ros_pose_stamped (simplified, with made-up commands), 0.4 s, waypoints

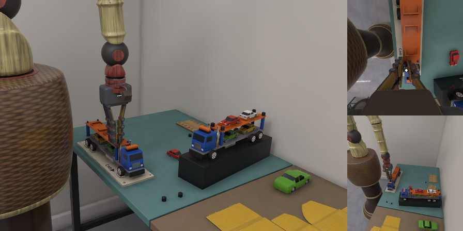R 325 -117 121, 1 0 -100, 97 -22 1, 12. Base. Camera -354 -944 573, 72 62 -33, 66 -75 4
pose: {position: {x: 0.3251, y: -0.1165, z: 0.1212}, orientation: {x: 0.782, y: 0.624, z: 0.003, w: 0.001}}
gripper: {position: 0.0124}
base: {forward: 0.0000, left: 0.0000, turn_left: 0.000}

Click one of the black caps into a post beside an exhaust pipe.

pose: {position: {x: 0.3260, y: -0.1166, z: 0.1281}, orientation: {x: 0.782, y: 0.623, z: 0.003, w: 0.001}}
gripper: {position: 0.0067}
